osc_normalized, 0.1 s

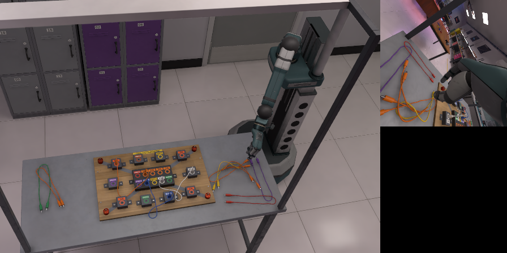R 468 608 158, 38 10 -92, 21 96 19, 16, tips 15 25 124, 16 68 125, 6 43 74. Base. Camera 1171 1719 1846, -20 -61 -77, -98 20 10

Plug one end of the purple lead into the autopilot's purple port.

[0.000, 0.000, 0.000, 0.000, 0.000, 0.000, 0.67, 0.000, 0.000, 0.000, 0.000, 0.000, 0.000, 0.000, 0.000, 0.000, -0.135, -0.001, 0.014]
